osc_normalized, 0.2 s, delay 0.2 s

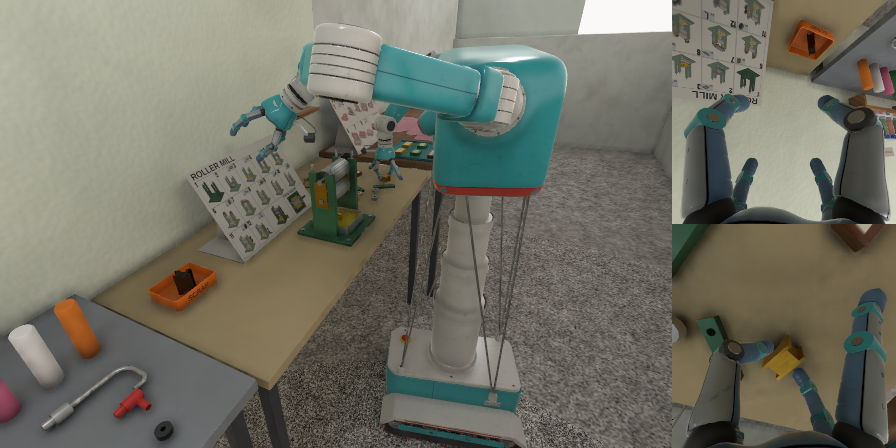R 305 -438 26, 0 1 -100, -65 -76 -1, 35, tips 0 -25 123, 92 0 112, 0 24 123, -95 0 109. L 545 236 381, 77 10 -63, -53 66 -54, 96, tips 0 55 123, 55 0 123, 0 -55 123, -55 0 123. Base. Camera 152 1015 619, 22 -84 -49, -97 -22 -6

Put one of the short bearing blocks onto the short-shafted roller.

[0.003, 0.000, 0.000, 0.000, 0.000, 0.000, 0.54, 0.000, 0.040, 0.002, 0.000, 0.000, 0.000, 0.000, -0.045, 0.003, 0.007, 0.000, 0.008, 0.001, 0.002, 0.001, 0.000, 0.000, 0.000, -0.53, 0.000, 0.000, 0.000, 0.000, 0.000, 0.000, 0.000, 0.000, 0.000, 0.000, 0.000, 0.000, 0.000, 0.000, 0.000]
